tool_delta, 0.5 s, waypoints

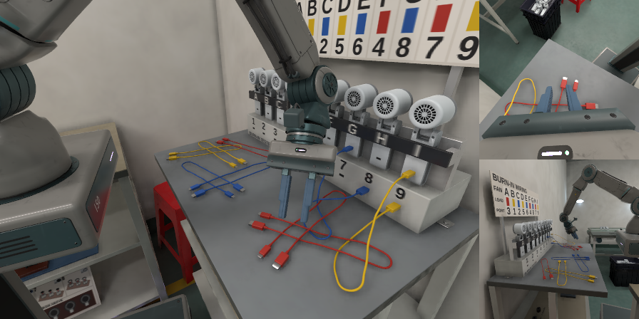R 75 283 329, -22 82 -53, -92 1 39, 26. Camera 1173, -3 46 88, 100 7 0

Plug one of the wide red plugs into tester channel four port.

R497506540480500528500
